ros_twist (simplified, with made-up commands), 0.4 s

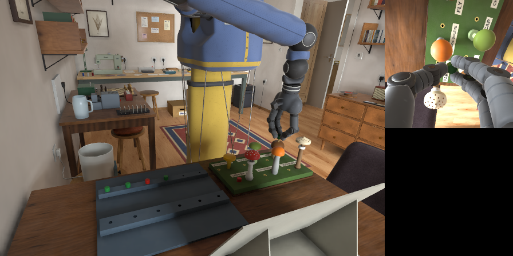R 661 -77 949, -12 8 -99, -99 -11 11, 3, tips 0 -13 177, 15 13 178, -15 13 179. Base. Camera 1310 -721 1293, -86 35 -36, 37 93 3

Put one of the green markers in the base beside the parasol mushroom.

twist: {linear: {x: 0.032, y: 0.128, z: -0.088}, angular: {x: 0.00, y: 0.01, z: 0.02}}
gripper: {position: 0.000}
thumb: {thumb_x: 0.000, thumb_y: 0.000, thumb_z: 0.000}
index: {index_x: 0.000, index_y: 0.000, index_z: 0.000}
middle: {middle_x: 0.000, middle_y: 0.000, middle_z: 0.000}
cmd_vel: {linear: {x: 0.000, y: 0.000}, angular: {z: 0.000}}
